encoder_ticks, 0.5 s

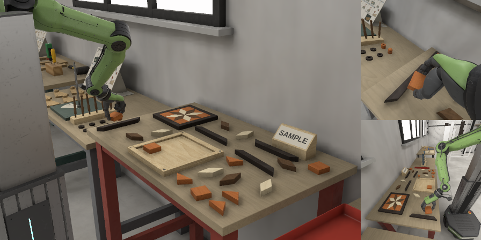R joints -48 65 96 -55 135, 235 -600 75, 18 -11 -98, 10 -99 13, 47, tips 15 16 124, 24 78 126, 7 78 125, -10 43 56. Torso joints 888. Base. Camera -1255 391 683, 69 -64 -34, -69 -72 -4
1504,2786,3138,1427,3584,47,15,16,124,24,78,126,7,78,125,-10,43,56,888,0,0,2048

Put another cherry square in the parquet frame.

1721,2648,3117,1281,3452,32,15,27,123,23,73,125,7,72,124,-10,43,56,888,0,0,2048
